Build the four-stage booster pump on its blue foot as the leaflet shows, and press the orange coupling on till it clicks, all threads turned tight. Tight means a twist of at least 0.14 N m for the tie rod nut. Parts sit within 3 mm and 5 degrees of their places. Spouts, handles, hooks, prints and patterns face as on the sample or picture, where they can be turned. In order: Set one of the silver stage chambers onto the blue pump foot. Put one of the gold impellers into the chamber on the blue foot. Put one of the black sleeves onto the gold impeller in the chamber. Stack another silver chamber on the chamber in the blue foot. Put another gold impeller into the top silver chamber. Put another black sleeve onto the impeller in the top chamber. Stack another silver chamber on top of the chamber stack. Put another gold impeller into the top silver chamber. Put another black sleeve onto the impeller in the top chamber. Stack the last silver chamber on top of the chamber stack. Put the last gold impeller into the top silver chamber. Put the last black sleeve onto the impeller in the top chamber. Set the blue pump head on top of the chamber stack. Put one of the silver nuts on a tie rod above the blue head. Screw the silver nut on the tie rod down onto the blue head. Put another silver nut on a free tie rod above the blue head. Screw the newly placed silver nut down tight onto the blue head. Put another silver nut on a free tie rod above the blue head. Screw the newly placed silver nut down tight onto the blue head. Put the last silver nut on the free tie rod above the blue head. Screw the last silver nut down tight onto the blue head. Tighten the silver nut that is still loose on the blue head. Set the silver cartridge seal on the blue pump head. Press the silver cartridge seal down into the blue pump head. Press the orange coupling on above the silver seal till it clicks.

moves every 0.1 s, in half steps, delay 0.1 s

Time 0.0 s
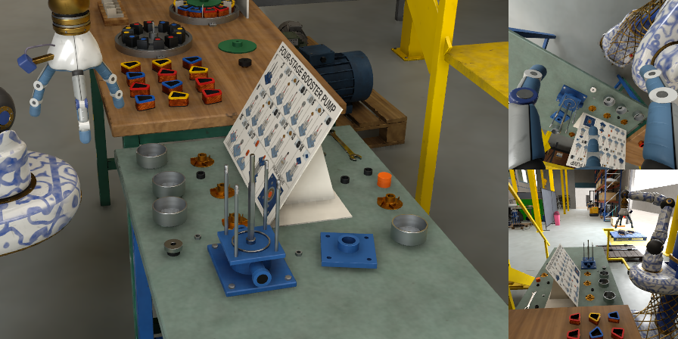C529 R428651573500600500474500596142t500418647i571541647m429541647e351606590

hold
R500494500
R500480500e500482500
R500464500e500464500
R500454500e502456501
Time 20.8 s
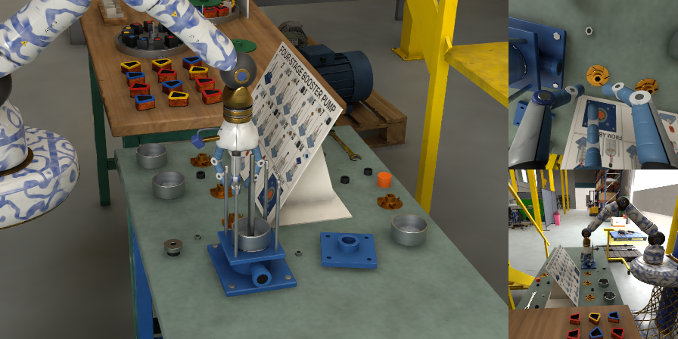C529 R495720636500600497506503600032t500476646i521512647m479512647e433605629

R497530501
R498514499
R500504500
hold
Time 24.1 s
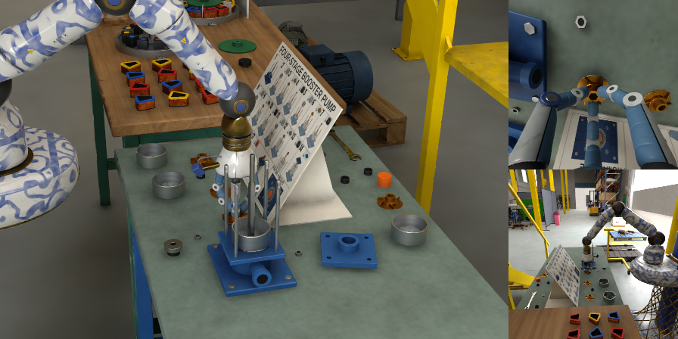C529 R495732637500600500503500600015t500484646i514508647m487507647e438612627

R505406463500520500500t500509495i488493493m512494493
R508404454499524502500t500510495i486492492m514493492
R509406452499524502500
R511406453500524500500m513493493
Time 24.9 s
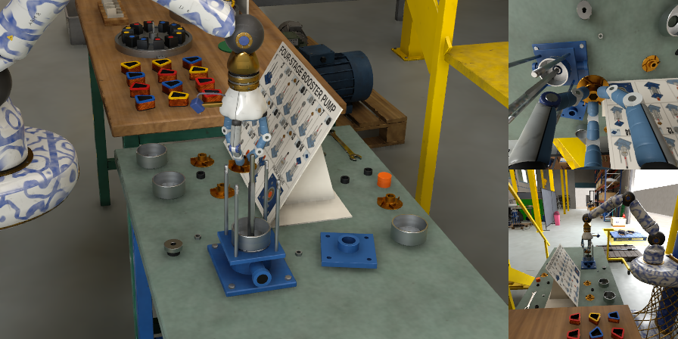C529 R498691619500600500534500594015t500485646i513508647m487507646e423596622

R509408450500528500500
R512424445498528499500
R512450436498532499500
R512474438500532500500
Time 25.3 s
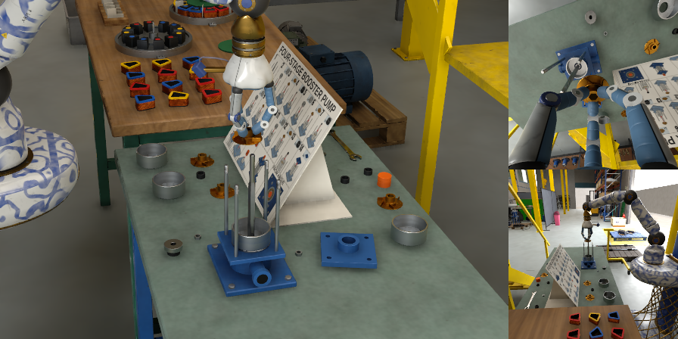C529 R500671608501600499553500585015t500485646i513508647m487507646e420595620

R511492446500528500500
R507506462499520502500
R503518480500510500500
R501518492498504499500
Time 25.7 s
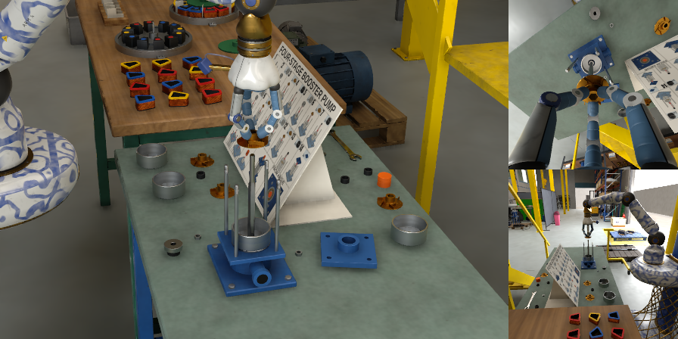C529 R502669596500600500570500572015t500485646i513508647m487507646e424598617

R499508497498502499500
hold
hold
hold
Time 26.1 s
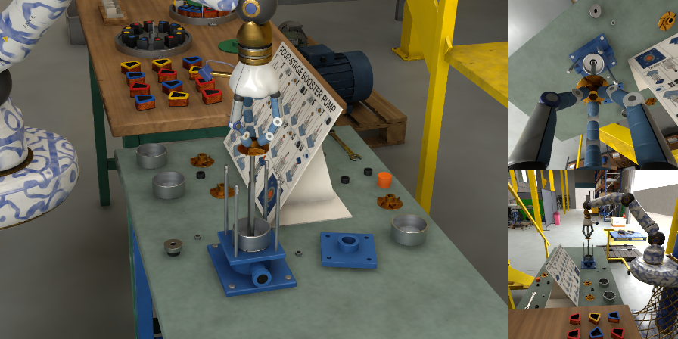C529 R502671595500600499571501570015t500485646i513508647m487507646e424598616

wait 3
R499508502
R499516502
R500518500
R500520500
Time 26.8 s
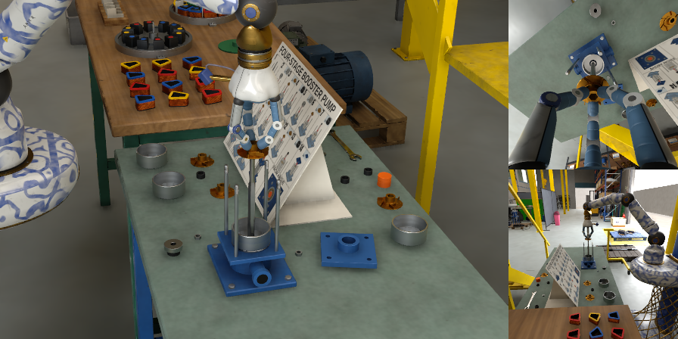C529 R502674595500600499571501570015t500485646i513508647m487507646e424598616

R498530499
R498542499
R500548500
R500550500
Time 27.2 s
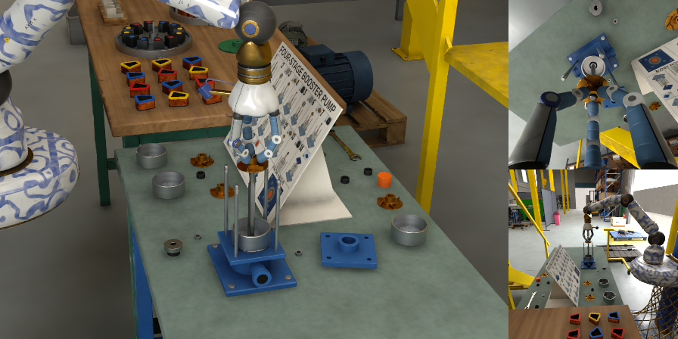C529 R502682595500600499571501570015t500485646i513508647m487507646e425599616

R500542500
R500532500500500500500
R498530499
R500534500
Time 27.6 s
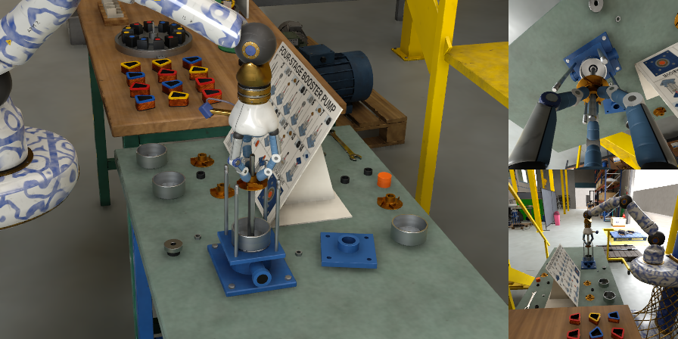C529 R502691595500600499571501570015t500485646i513508647m487507646e427601615

R500540500
R500544500
R500538500
R500526500t500508497i490494494m510495495
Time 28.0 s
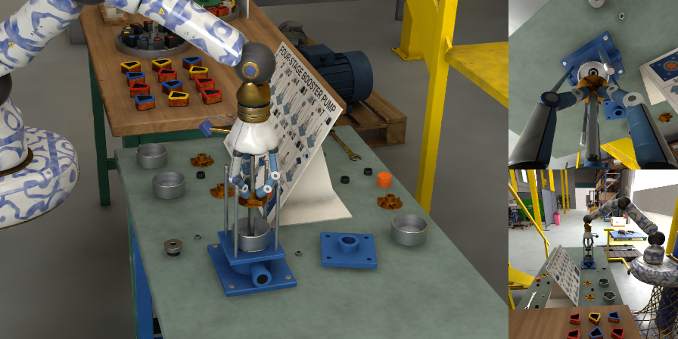C529 R502700595500600499571501570015t500485646i513508647m487507646e430604614

R498512499t500503499i496498498m503498498
Rt500499500i501500500m499500500
Rt500499500i501501500m499501500
Rt500498500i501501500m499501500
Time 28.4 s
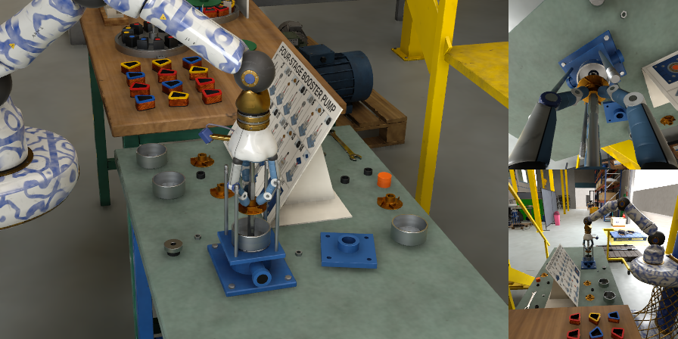C529 R502702595500600499571501571018t500483647i515508647m485508647e430605614

Rt500498500i502501500m498501500
Rt500497500i503502500m497502500
Rm497502500
Rt500498500
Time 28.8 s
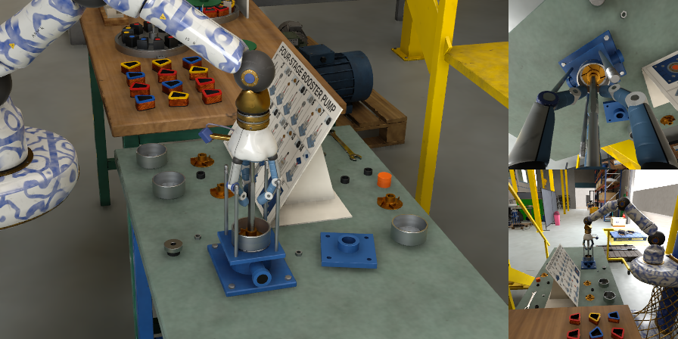C529 R502702595500600499571501571023t500481646i517510647m483509647e430605614

hold
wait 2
R500484500
R500464500
R500438500
